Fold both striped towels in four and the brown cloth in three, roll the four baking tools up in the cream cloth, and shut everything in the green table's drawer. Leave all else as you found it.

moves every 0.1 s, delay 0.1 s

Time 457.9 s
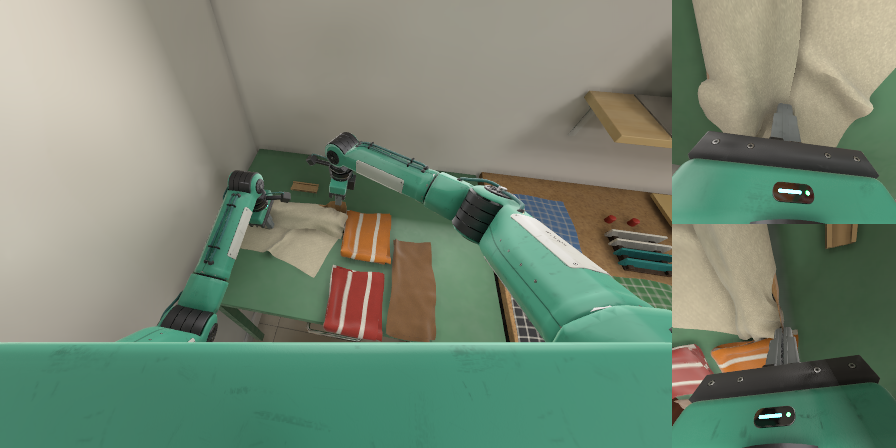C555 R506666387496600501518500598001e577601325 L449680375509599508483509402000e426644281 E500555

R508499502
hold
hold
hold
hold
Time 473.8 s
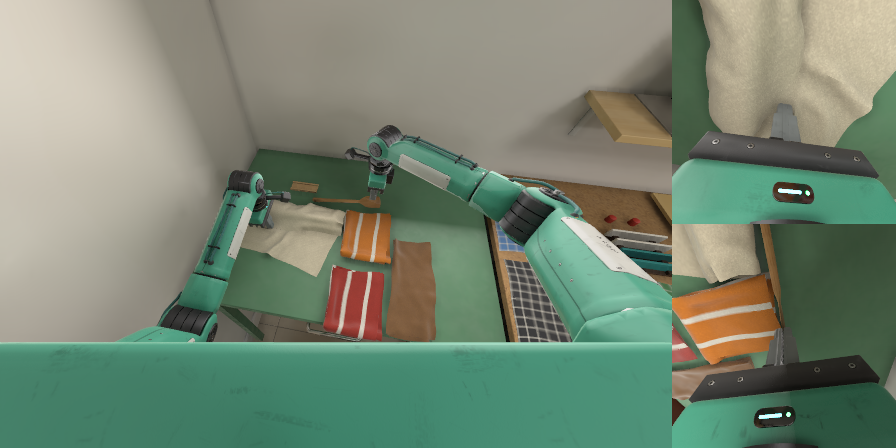C555 R534662390497600501518499598001e599598321 L448680375508599507483509402000e425644281 E500555

R505499500
R505499500
R505499500
R505499500
R505499500
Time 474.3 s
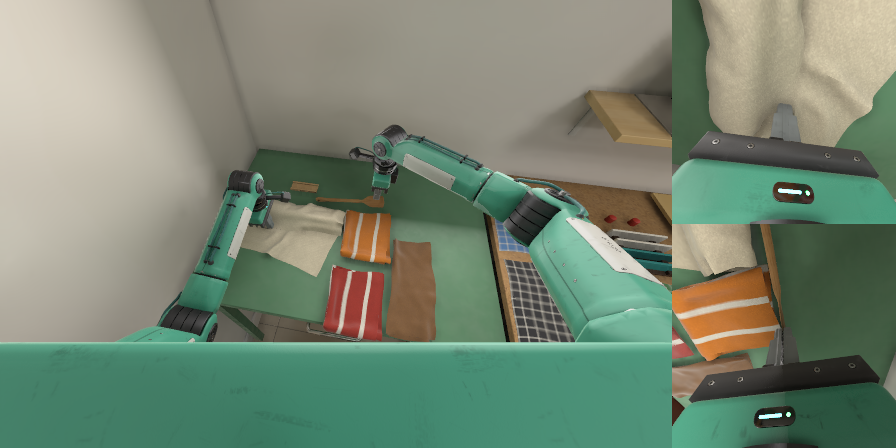C555 R536662390497600501518499598001e600598320 L448680375508599507483509402000e425644281 E500555

R505499500
R505498500
R505498500
R505499501
R505499501
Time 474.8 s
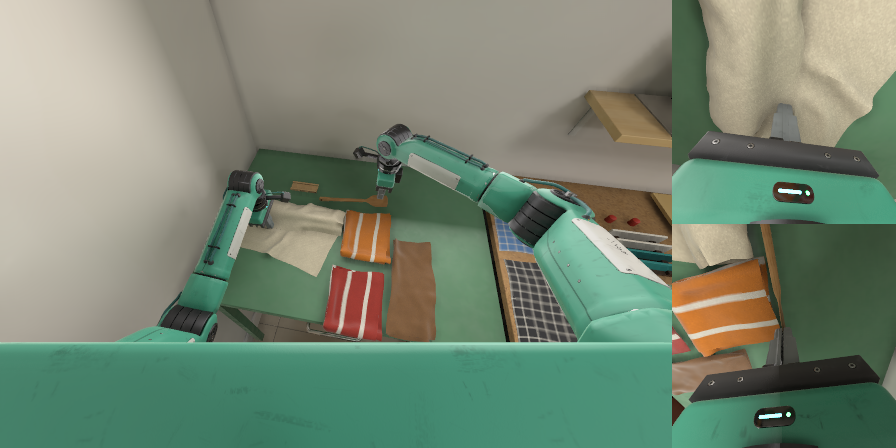C555 R539662390497600501518499598001e602598320 L448680375508599507483509402000e425644281 E500555

R506499500
R506499500
R505499500
hold
hold
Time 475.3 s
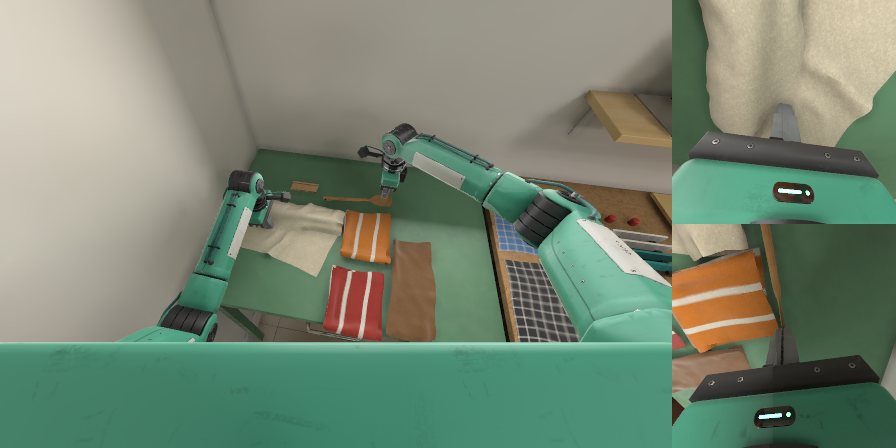C555 R543661391497600501518499598001e604598319 L448680375508599507483509402000e425644281 E500555

hold
hold
hold
R498500500
hold
hold
hold
R499499500
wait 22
L499500499500500500500
L499500498
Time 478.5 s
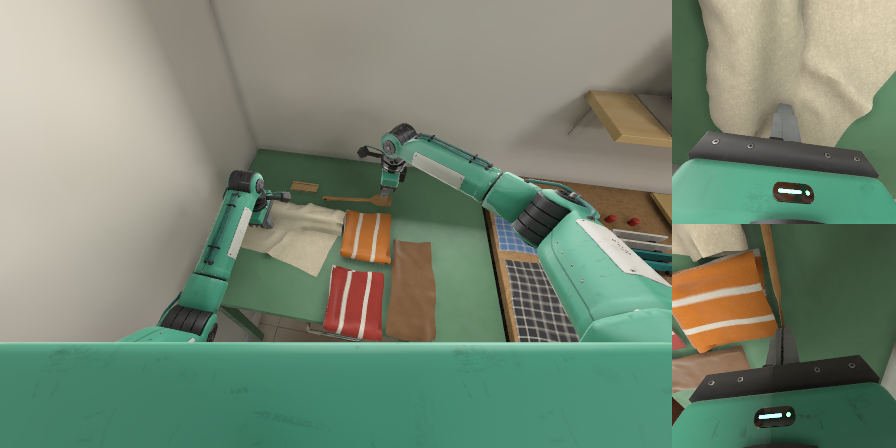C555 R542662391497600501518499598001e604598319 L448680375508599507483509402000e425644281 E500555

L498500496
L498494494
L498488494501501500500
L498481497503501500500
L499477498504500500500
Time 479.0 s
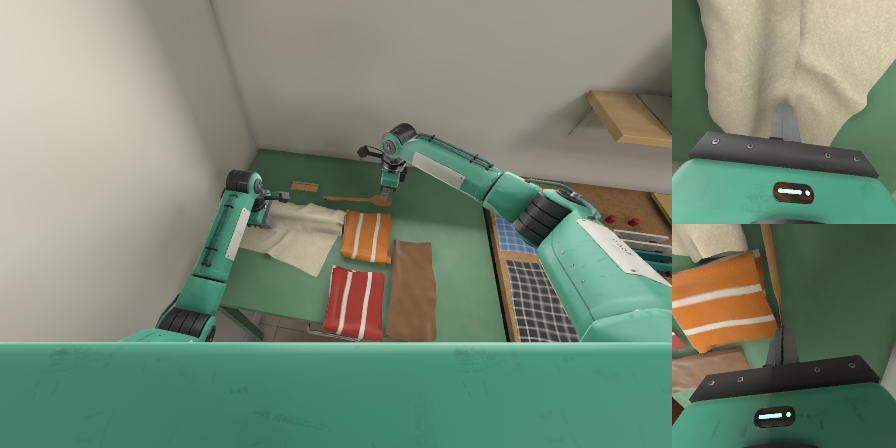C555 R542661390497600501518499598001e605598318 L448678373508599508482509402000e424645279 E500555

L501475499504500501500
L502476500505500502500
L503479501506500503500
L503482501505500502500
L502486501503500501500
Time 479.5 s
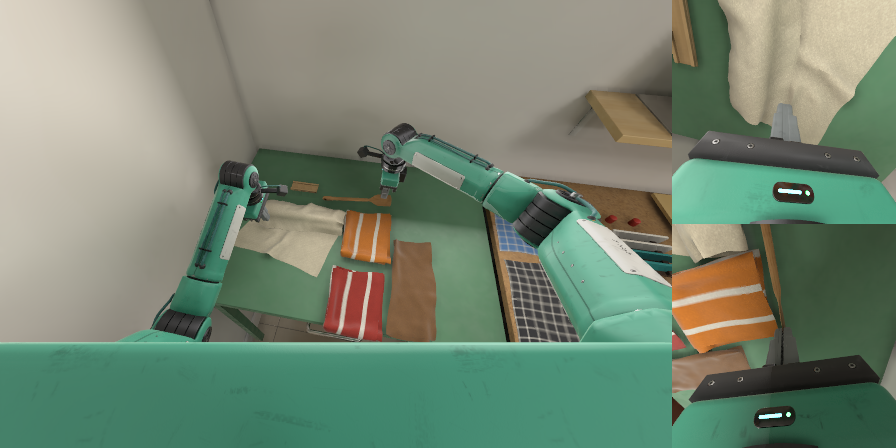C555 R542662390497600501518499598001e605598318 L448665373505598518482518403000e422644279 E500555

L501490501502500501500
L501495500
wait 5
L500500499
hold
hold
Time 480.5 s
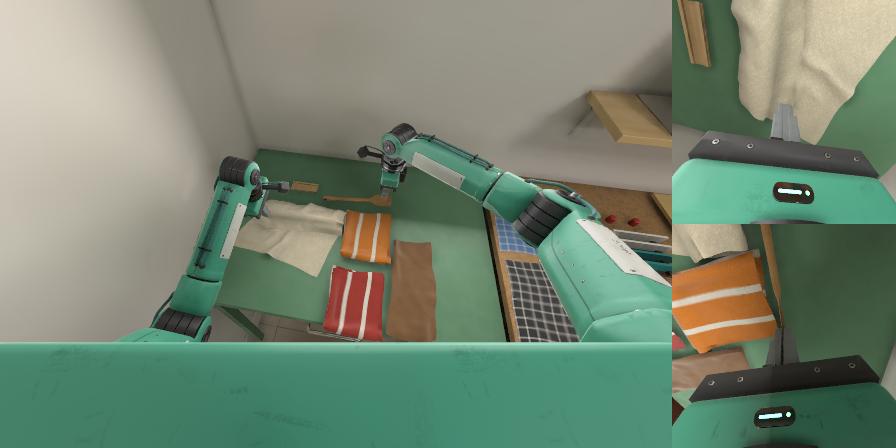C555 R542662390497600501518499598001e604598318 L449662373504598520482520404000e422644279 E500555

hold
R503499499502500500500 L499499499500497500540e506501501
R506499499504500500500 L498499500500494499540
R511499499506500499500 L499499500500492499538
R514499500508500498500 L498499501499489499500
R516500499510500498500 L497499502499486498500
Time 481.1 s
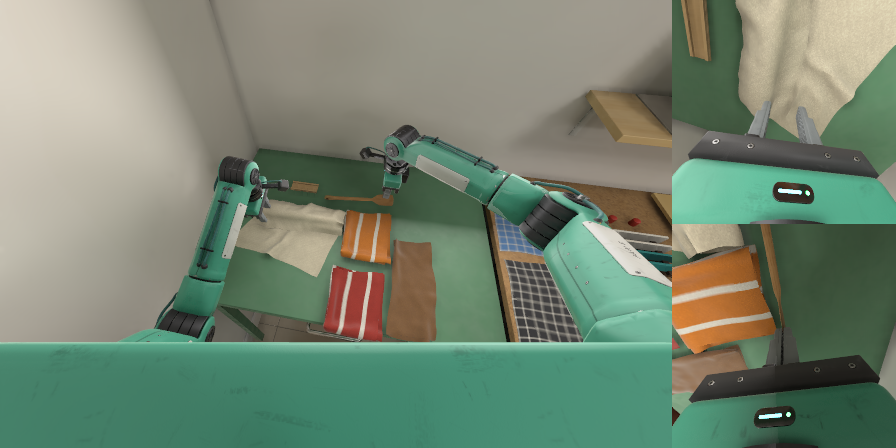C555 R546661391498600508518493598001e610598316 L448662374503598520491520402044e425645279 E500555

R518500499512500498500 L496499502499484497500
R518499499512501497500 L496499501498483497500
R517499499512501497500 L496499501498482497500
R516500499512500497500 L496500502499483498500
R515501498512500498500 L496500502499483498500
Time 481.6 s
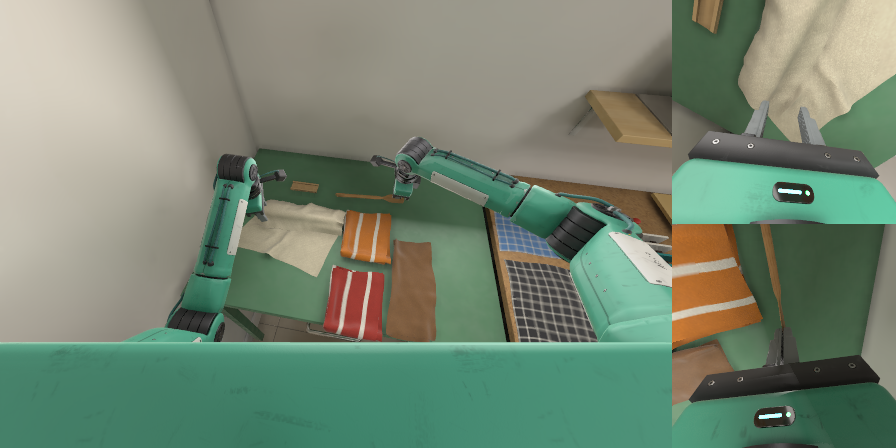C555 R554662391503596527518473595001e618598310 L446662375503598518519517403044e430645280 E500555

R515500498511500498500 L496500502498483498500
R514501497509500498500 L496500502498483498500
R513501498509500498500 L496502502498483498500
R513502497509500498500 L495503501498482498500e515498505
R513503497509500498500 L496503501497483498500
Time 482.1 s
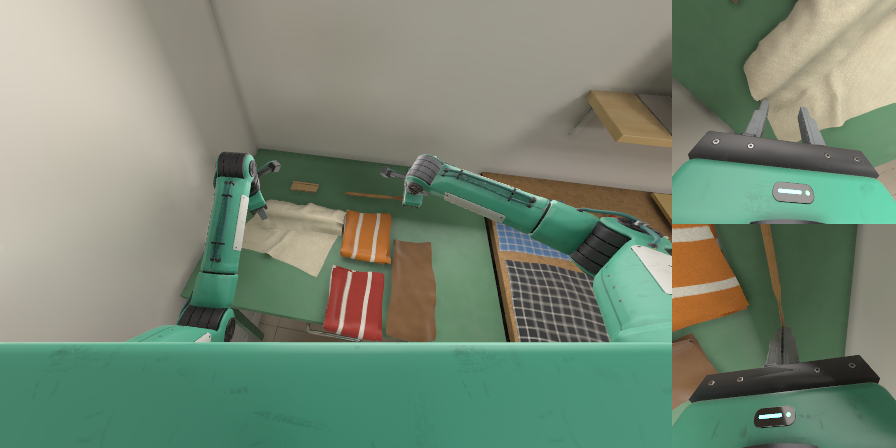C555 R562663390507589546517454587001e628600302 L444663377502599515552512415044e437645282 E500555

R513503497509500497500 L496504501497483499500
R511503498508500497500 L496505502498483499500
R510503498508500498500 L496505502498483499500
R508503498509500498500 L496504502498482498500
R506504498509500498500 L497504501498482498500
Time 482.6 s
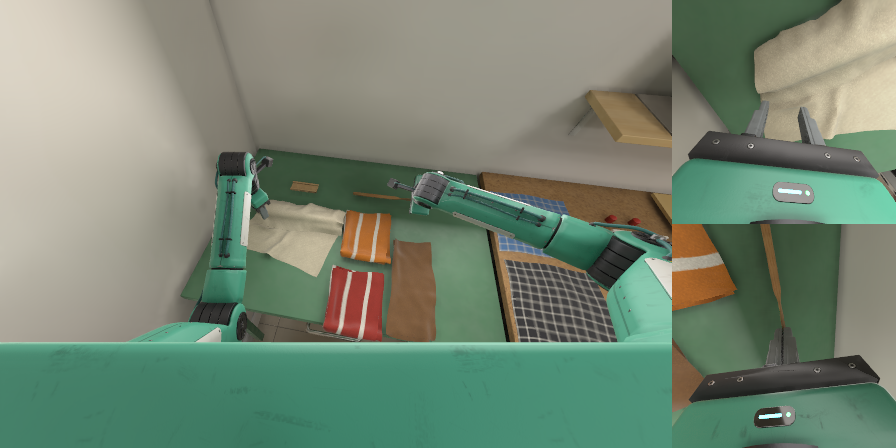C555 R568665389510581558515441580001e631601297 L442666378501599511574507433044e441644284 E500555

R504504498507500499500 L496504500498483499500
R502504498504500499500 L497504501498483499500
R501504499e499500501 L497504501498483499500
R500504499 L498503501498483499500
R500504499 L498502501498485499500
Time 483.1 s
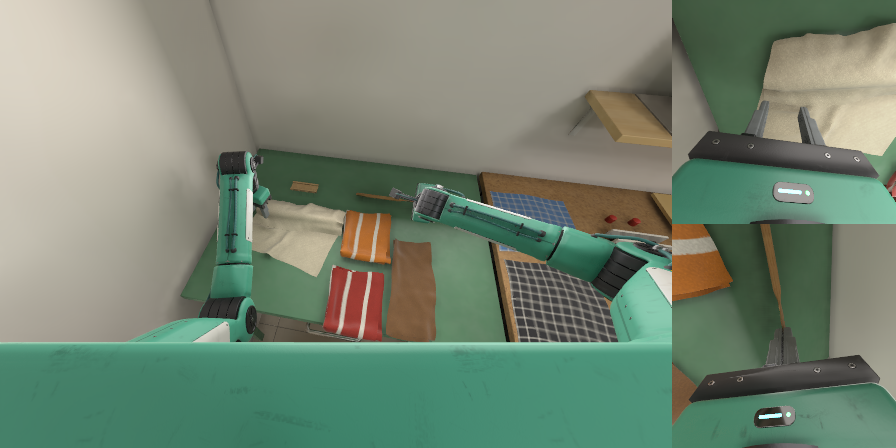C555 R570668389512575566514433573001e633603294 L441668379501600507592502460044e446642286 E500555

R500504499 L499502500499487499500
R500503499 L499502499499490500500
R499502499 L499502499499493500500
hold
hold
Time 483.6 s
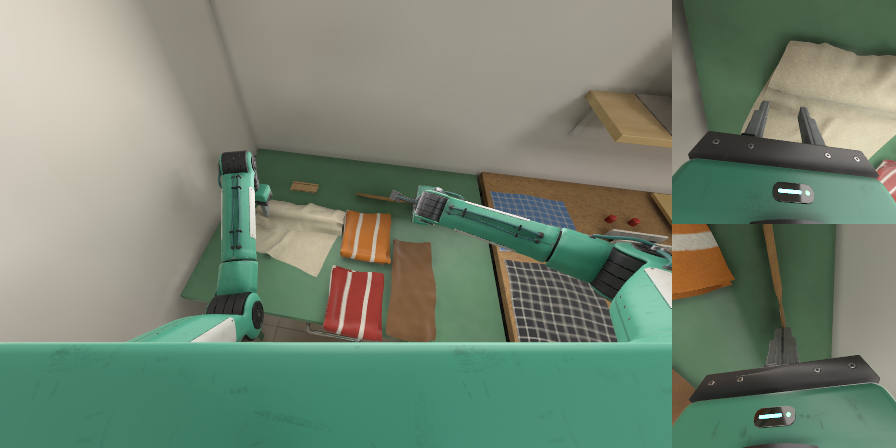C555 R571670389511574566514433573001e632604294 L441670380501600505598500481044e450641287 E500555

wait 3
L499499499
hold
hold
L499499499
R500500499
R500501499500500499500
R500501499
R499502499
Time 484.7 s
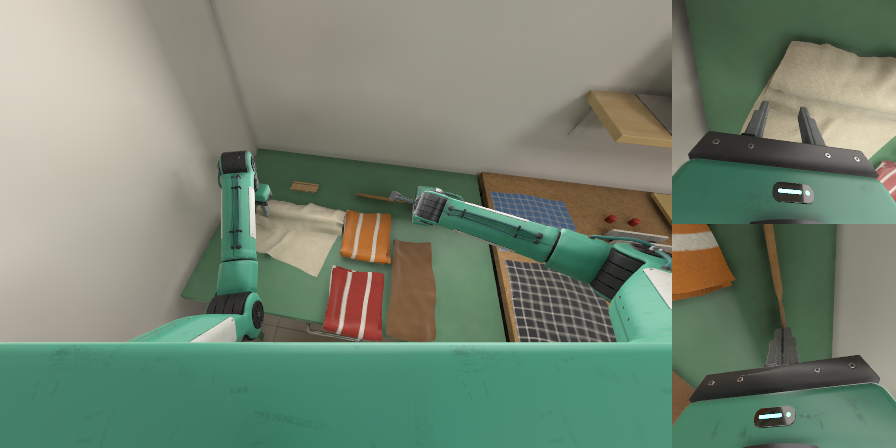C555 R571671389511574566514433573001e632604293 L440670380501600505598500481044e450641287 E500555

R499503499
R499504499
R500503499
R499503499
R499498499500500499500
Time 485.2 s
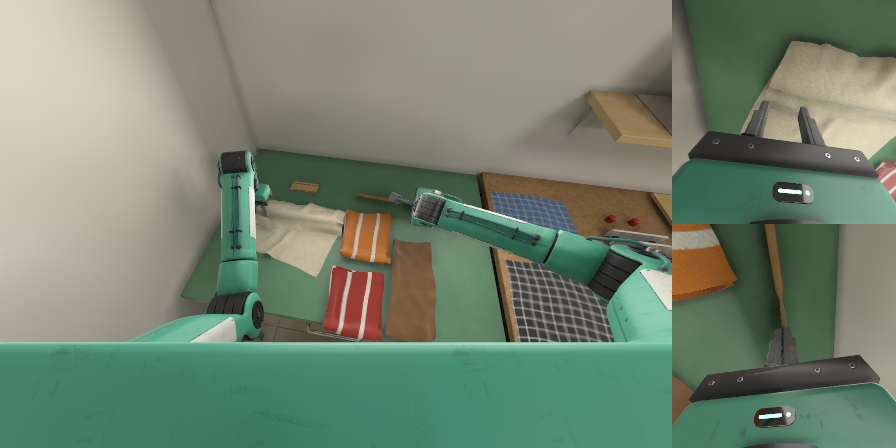C555 R571672389511574566514433573001e632605293 L440670380501600505598500481044e450641288 E500555

hold
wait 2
R500499499
hold
R500499499499500499529
hold
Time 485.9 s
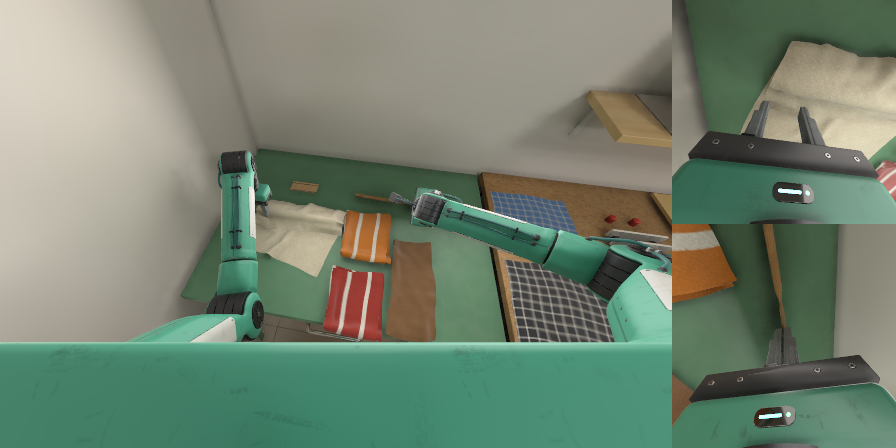C555 R571672389512574566515433573004e632605293 L440670380501600505598500481044e450641287 E500555

hold
R499499499500500499500
hold
hold
hold
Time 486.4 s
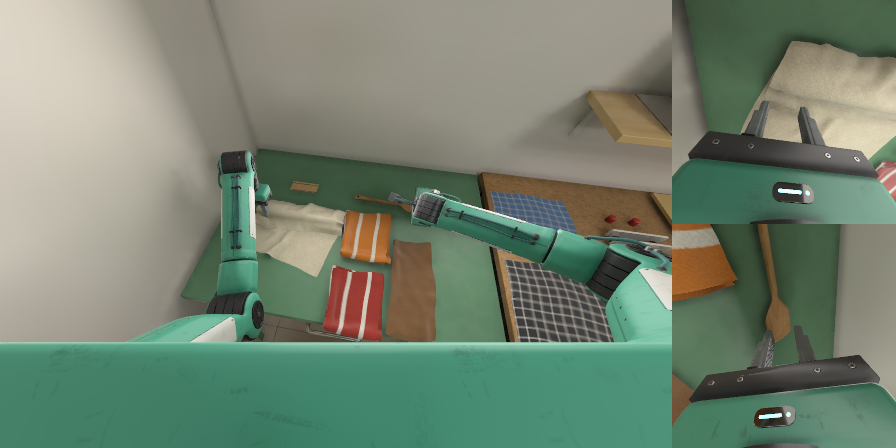C555 R571672389513574566514433573030e631605294 L440670380501600505598500481044e450641287 E500555

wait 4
R499498498
hold
R500498499
hold
R500499499500500500514
R499498496
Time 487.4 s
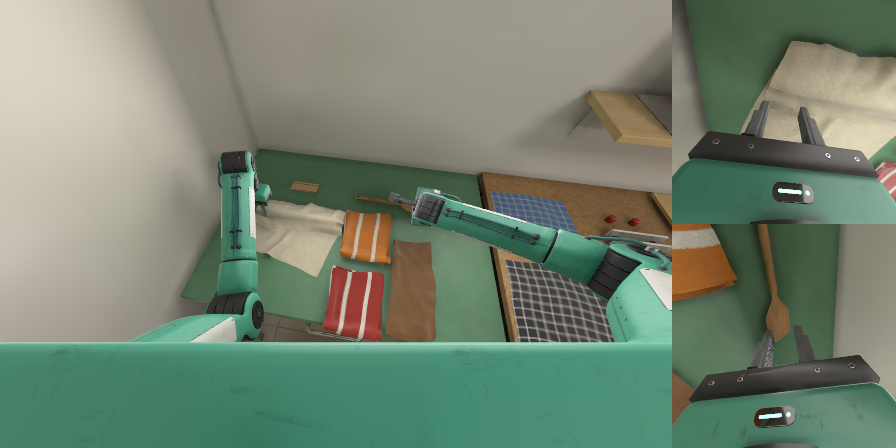C555 R571672389513574566514433573030e631605294 L440670380501600505598500481044e450641287 E500555

R497496491
R494492485500500501500
R492488480499502502500
R486484479496505504500
R479480480493509507500
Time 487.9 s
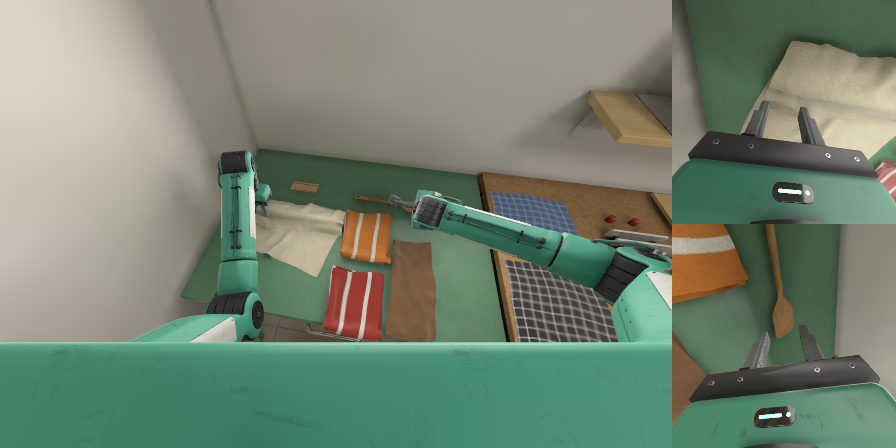C555 R568668382512576564517435574044e633604292 L440670380501600505598500481044e450641287 E500555

R473478483491511510500
R470481486490511510500
R470487489491512509500
R471494490493513508500
R471497492494514507500e476510515
